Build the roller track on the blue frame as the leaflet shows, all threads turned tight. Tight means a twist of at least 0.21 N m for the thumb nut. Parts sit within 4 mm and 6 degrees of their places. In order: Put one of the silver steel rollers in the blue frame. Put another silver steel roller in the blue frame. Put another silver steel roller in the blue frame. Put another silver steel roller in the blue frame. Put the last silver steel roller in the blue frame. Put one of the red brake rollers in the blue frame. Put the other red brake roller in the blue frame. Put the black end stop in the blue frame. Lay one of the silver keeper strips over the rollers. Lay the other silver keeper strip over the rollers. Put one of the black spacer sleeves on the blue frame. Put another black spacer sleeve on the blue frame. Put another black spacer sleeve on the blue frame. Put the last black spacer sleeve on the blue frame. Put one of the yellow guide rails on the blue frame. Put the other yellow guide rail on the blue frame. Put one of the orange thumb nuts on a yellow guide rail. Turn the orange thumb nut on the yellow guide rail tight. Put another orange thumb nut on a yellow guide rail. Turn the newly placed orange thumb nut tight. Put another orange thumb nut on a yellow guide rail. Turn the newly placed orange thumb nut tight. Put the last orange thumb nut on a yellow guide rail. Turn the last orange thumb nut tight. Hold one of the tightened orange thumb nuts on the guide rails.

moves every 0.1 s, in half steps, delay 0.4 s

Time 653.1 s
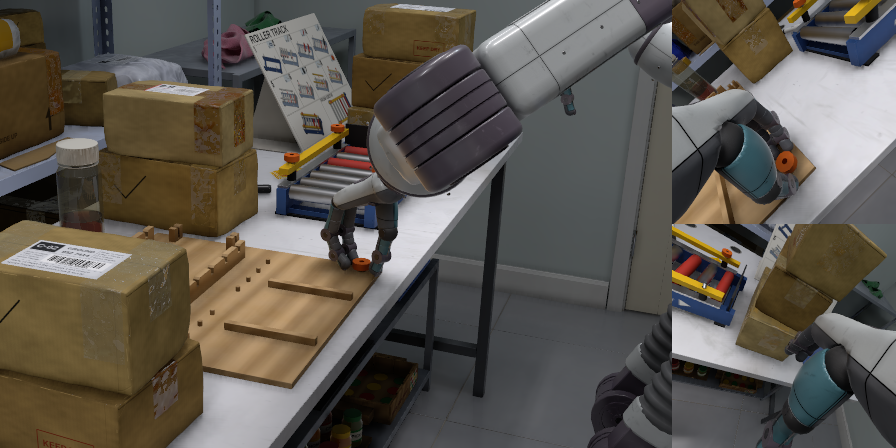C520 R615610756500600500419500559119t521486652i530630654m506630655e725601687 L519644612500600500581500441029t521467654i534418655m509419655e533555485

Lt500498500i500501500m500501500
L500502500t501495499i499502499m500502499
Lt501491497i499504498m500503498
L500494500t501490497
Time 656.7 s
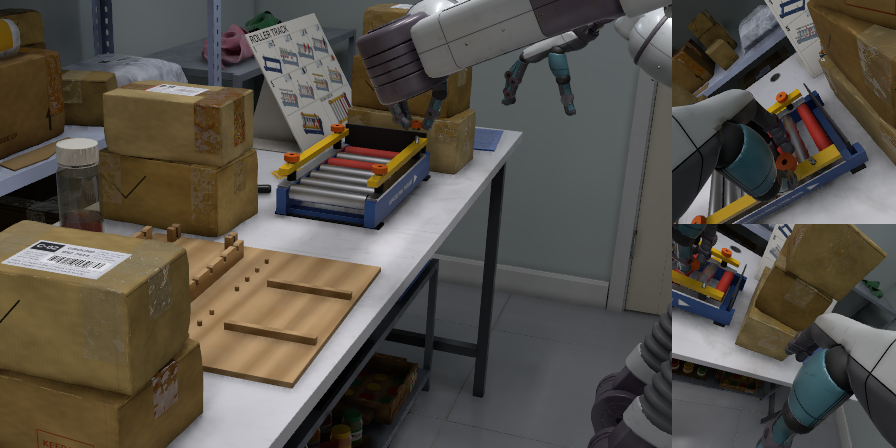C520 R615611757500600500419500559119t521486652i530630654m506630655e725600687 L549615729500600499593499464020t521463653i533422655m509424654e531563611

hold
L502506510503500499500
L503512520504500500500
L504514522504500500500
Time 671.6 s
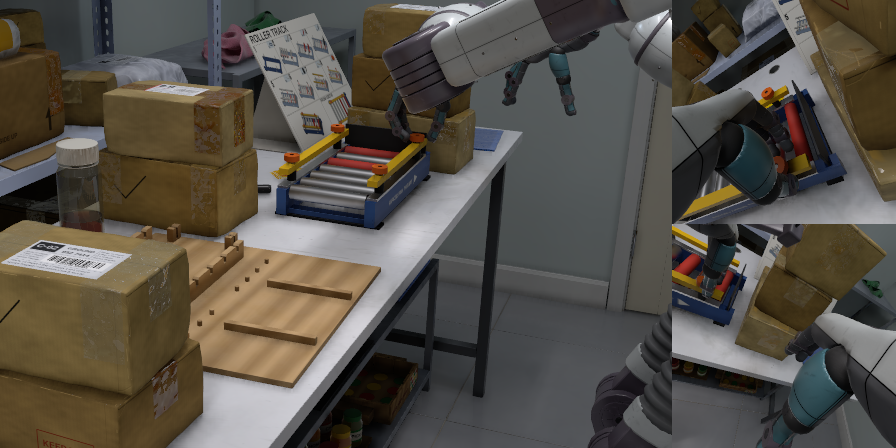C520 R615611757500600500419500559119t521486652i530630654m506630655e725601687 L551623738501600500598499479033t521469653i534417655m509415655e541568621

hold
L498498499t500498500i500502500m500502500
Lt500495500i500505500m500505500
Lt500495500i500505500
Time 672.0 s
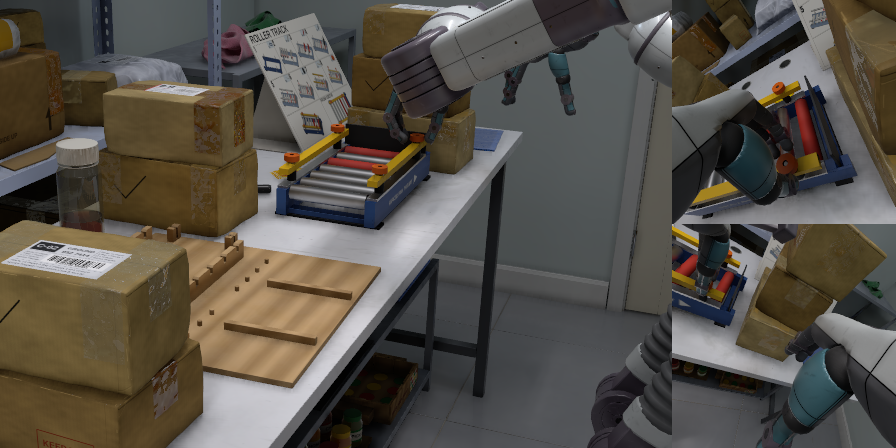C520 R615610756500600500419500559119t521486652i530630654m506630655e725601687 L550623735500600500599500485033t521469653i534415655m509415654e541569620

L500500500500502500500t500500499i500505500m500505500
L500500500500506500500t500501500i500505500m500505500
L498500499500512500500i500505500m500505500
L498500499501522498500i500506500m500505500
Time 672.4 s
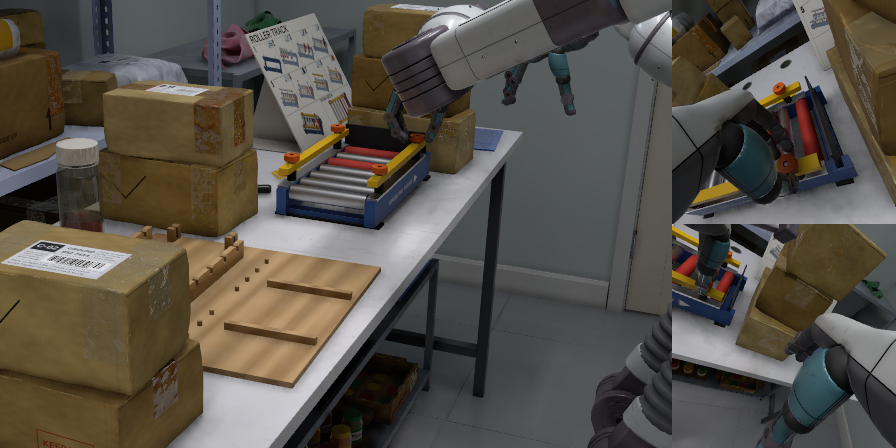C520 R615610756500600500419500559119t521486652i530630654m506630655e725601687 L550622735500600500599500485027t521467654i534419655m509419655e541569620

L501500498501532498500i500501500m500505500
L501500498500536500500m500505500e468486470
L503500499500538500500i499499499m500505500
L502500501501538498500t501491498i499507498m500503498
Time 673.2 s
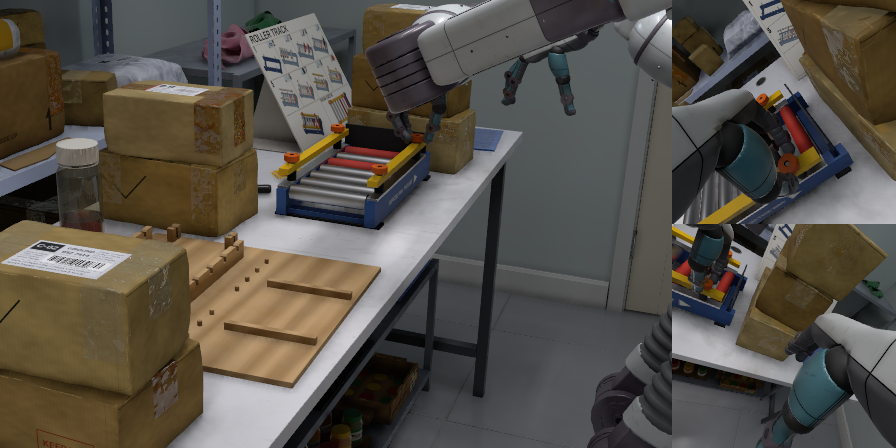C520 R615610756500600500419500559119t521486652i530630654m506630655e725601687 L549622735500600500589500455023t521468654i534422655m509429655e535566614

L502498501501538498500e485502472
L502498501501538498500t499470489e495522470
L502498501501536498500t497470489m499510495
L504498502500528500500
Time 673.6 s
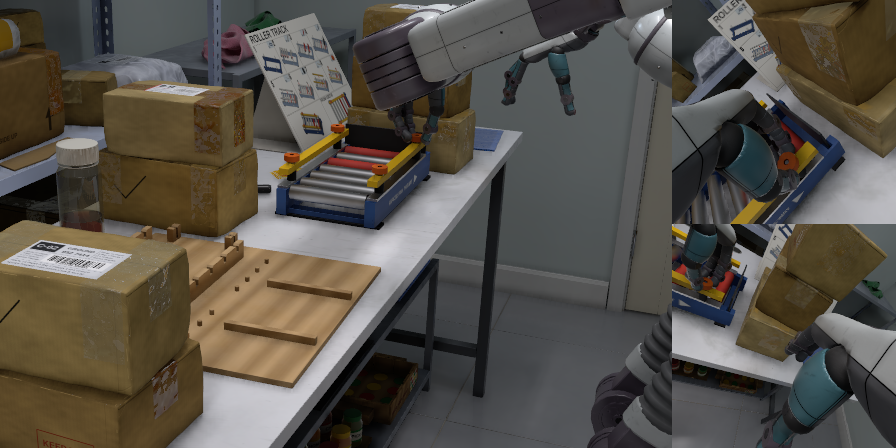C520 R615610756500600500419500559119t521486652i530630654m506630655e725601687 L550623735500600500572500431016t525463653i535423655m508431653e528563607

L502500501500498500500
Lt494470489i496523492m500506497
hold
hold
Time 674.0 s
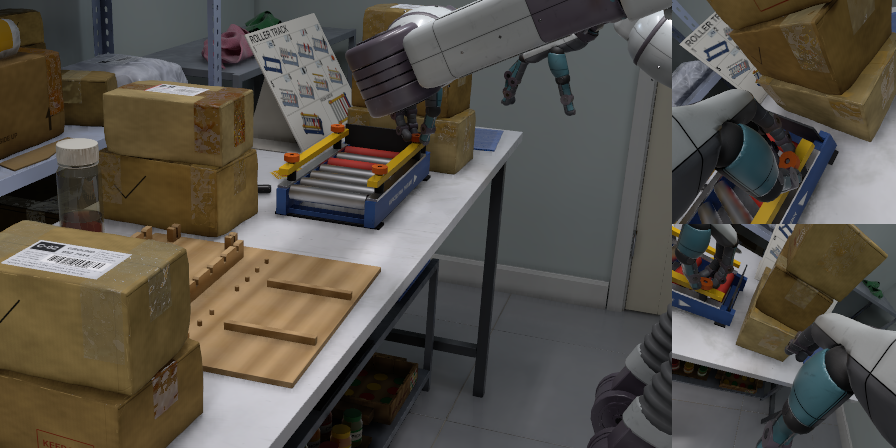C520 R615610756500600500419500559119t521486652i530630654m506630655e725601687 L549623735500600500556500417016t528463653i534422656m508433652e527565602

Lt494470489
Lt497475492i498520493m500506497
Lt497489497i499508498m500503499
Lt501500500i499500500m500499500
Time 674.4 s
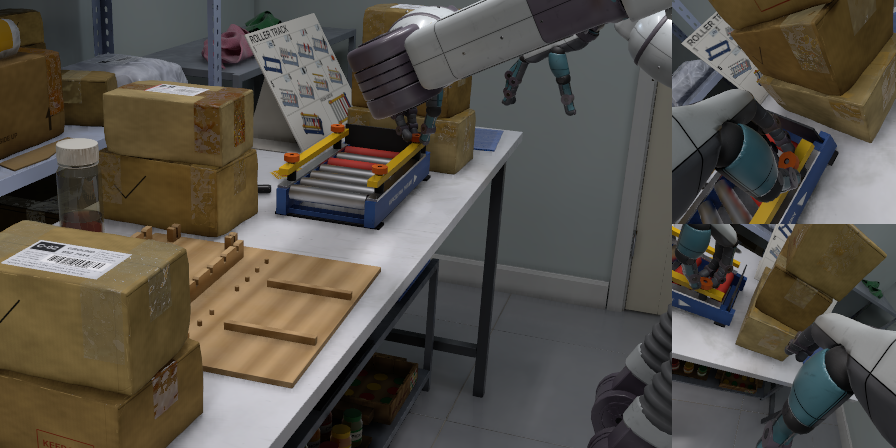C520 R615610756500600500419500559119t521486652i530630654m506630655e725601687 L549623735500600500559500419016t526463653i534422656m507433653e527566602

Lt500501500i499499500
Lm500499500
Lt499500500i500499500m500499500
Lt499502500i500498500m500497500
Lt498505500i500494499m500490501
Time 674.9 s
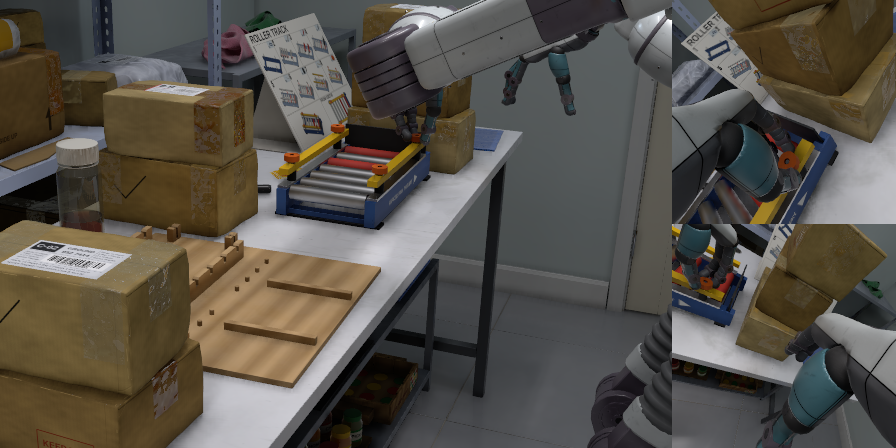C520 R615610756500600500419500559119t521486652i530630654m506630655e725601687 L549623735500600500559500419019t527465653i534420656m507432653e527566602

Lt496508499i500493498m501483501
Lt496505500i500496499m502481501
Lt497501500i500500499m502489501
Lt498497500i500502500m501498501
L498500499500498500500m500503501
L500500500500488500500m500503500
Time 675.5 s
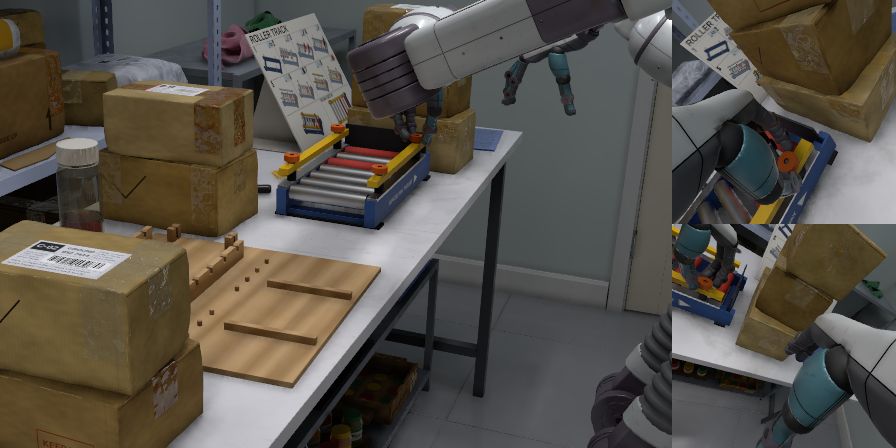C520 R615610756500600500419500559119t521486652i530630654m506630655e725601687 L550623735500600500559500419031t525470653i534415655m507423653e527566602

L500500500500474500500
L502500501500466500500e519510525
L501502503500462500500
L501500503499462502500
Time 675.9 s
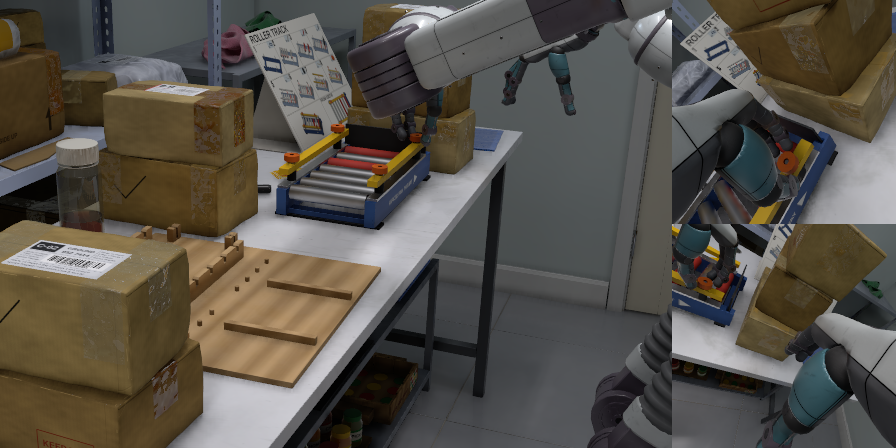C520 R615610756500600500419500559119t521486652i530630654m506630655e725601687 L549623735500600500560500420035t522469653i534415655m509414655e528566603

L502502501499462502500
L502500501499464502500
L502502501500464500500e527508531
L500500500500464500500
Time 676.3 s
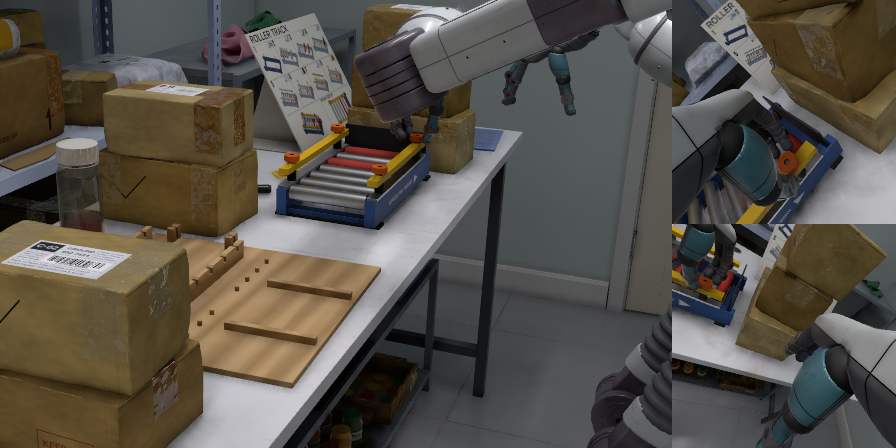C520 R615610756500600500419500559119t521486652i530630654m506630655e725601687 L549623735501600501575500434034t522469653i534415655m509415654e531568606

L500500500499462502500
L502502501497462501500
L503500504497464501500
L502500501499476502500
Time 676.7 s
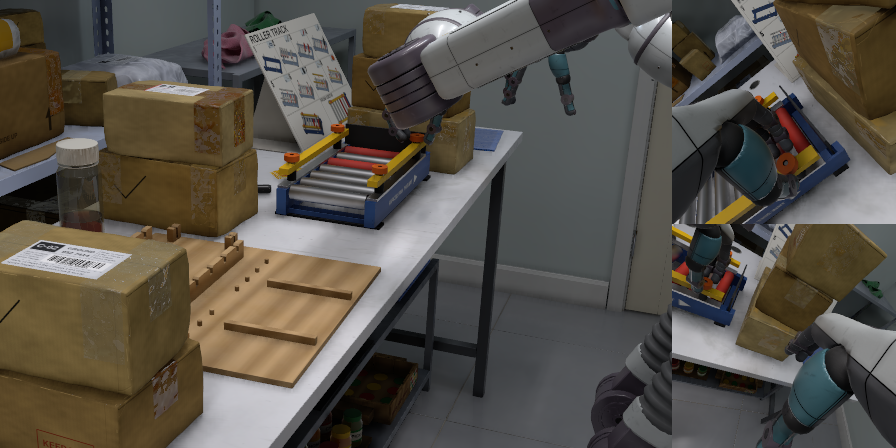C520 R615610756500600500419500559119t521486652i530630654m506630655e725601687 L550623735501600501591500458034t522469653i534415655m509415654e538571613

hold
L498500499500498500500
L500500500
Li500501500m500501500
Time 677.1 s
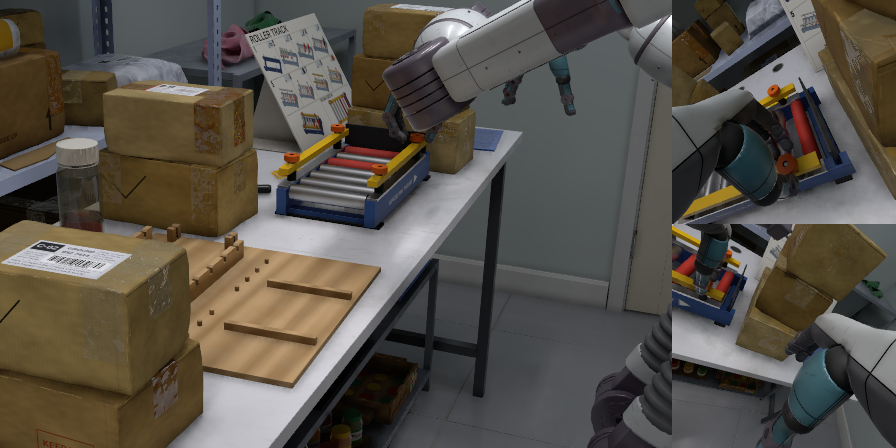C520 R615610756500600500419500559119t521486652i530630654m506630655e725601687 L550623735501600500599499483034t522469653i534415655m509415654e544574619

L500500500t500497500i500505500m500504500
L499498497t500496500m500505500
Li500505500m500505500
Lt499501500i500505500m500505500
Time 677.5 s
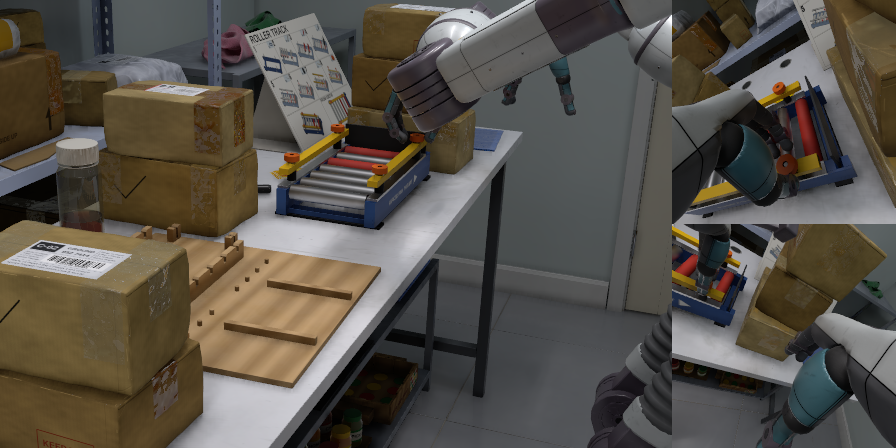C520 R615610756500600500419500559119t521486652i530630654m506630655e725601687 L550623735501600501599499485034t522469653i534415655m509415654e544574619

L500502500500504500500t499502500i500505500m500505500
L500502500500510500500i500506500m500505500e488492494
L500502500500520500500i500501500m500505500
L500500500500530500500m500505500
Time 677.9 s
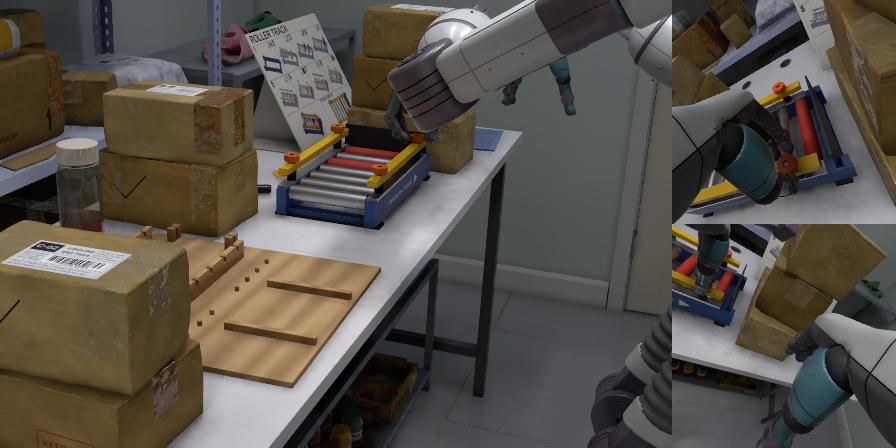C520 R615610756500600500419500559119t521486652i530630654m506630655e725601687 L550622735501600500599499485027t522467653i534420655m509420654e544574619

L501500498500536500500t500496500i500504499m500501500
L501498498500538500500t501484496i499510497m499505497
L500500500501538498500t503473492i498516495m499511494e469486469
L502500501501538498500t503469489i497519493m499513493
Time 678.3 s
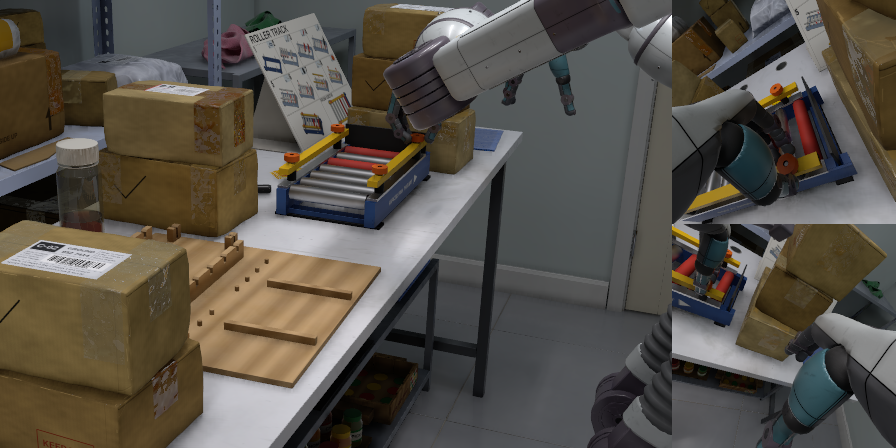C520 R615610756500600500419500559119t521486652i530630654m506630655e725601687 L549623735500600500597500476024t521469653i534423655m509426655e541572616

L500498500501538498500i496520493
L502498501501538498500t501470490i496521493m499510496
L502498501501538498500
L502498501501538498500i497522492e474482476
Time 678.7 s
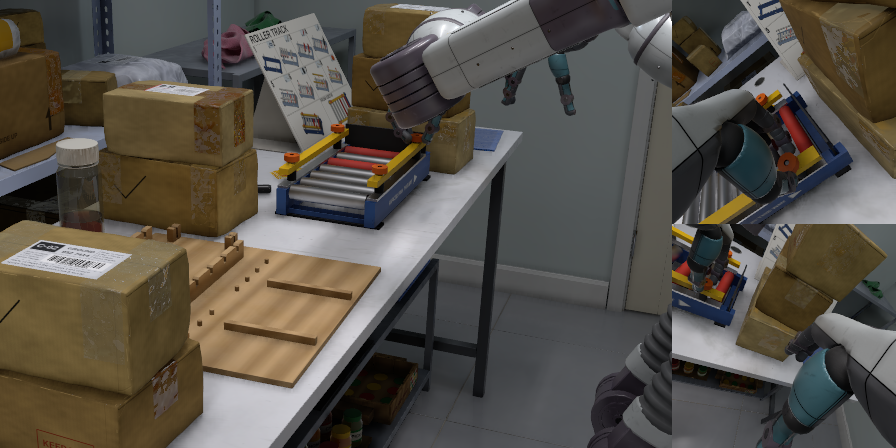C520 R615610756500600500419500559119t521486652i530630654m506630655e725601687 L549623735500600500587500451018t522464653i535423655m508430653e535570610

L500498500501530498500
L500498500501520498500t497471490i496522492m501508496
L500498500500514500500
L502498501500514500500t494471489m500506496
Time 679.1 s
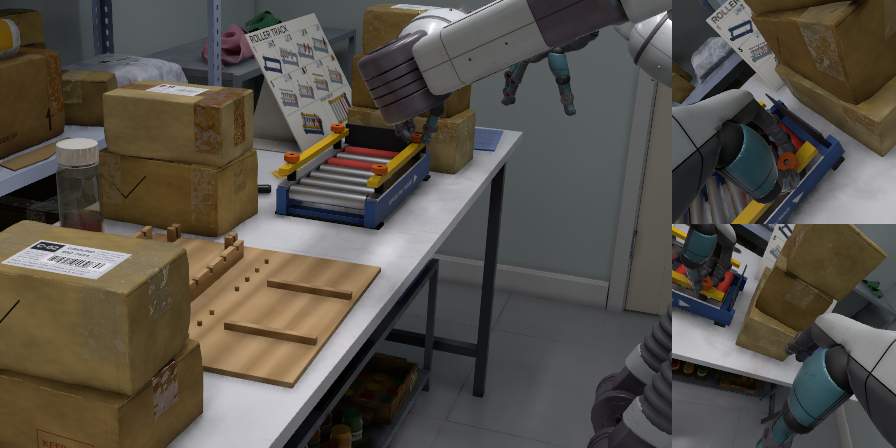C520 R615610756500600500419500559119t521486652i530630654m506630655e725601687 L549623735500600500571500430016t525463653i535423656m507432653e530568605

L502498501498514499500
L500500500500498500500t492471489m500506497
L500500500
Lt491471489
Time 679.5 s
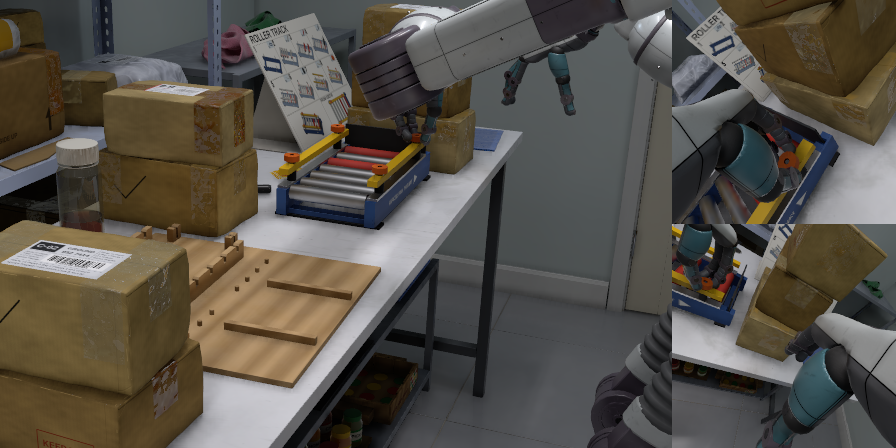C520 R615610756500600500419500559119t521486652i530630654m506630655e725601687 L549623735500600500561500421015t528463653i535423656m509433652e528566603

hold
hold
Lt493478493i497517494m500505498
Lt497493498i499506498m500502499
